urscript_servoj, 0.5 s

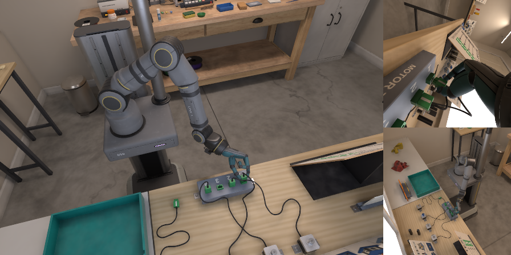R joints -75 47 -14 120 24 -52 -64, 378 387 75, 87 1 -49, 3 100 6, 9, tips 14 23 105, 13 52 105, 6 38 53. Torso joints 587. Base. Camera 742 150 783, -67 12 -73, 24 97 -7
servoj([-1.3071, 0.8247, -0.2525, 2.0919, 0.4123, -0.9119, -1.1194])
rq_move(226)
set_thumb([0.014, 0.023, 0.105])
set_index([0.013, 0.052, 0.105])
set_middle([0.006, 0.038, 0.053])
set_torso([0.587])
set_base([0.000, 0.000, 0.0000])

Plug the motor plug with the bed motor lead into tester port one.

servoj([-1.2961, 0.8498, -0.2484, 2.0872, 0.3859, -0.9385, -1.0974])
rq_move(255)
set_thumb([0.014, 0.034, 0.102])
set_index([0.015, 0.041, 0.102])
set_base([0.000, 0.000, 0.0001])
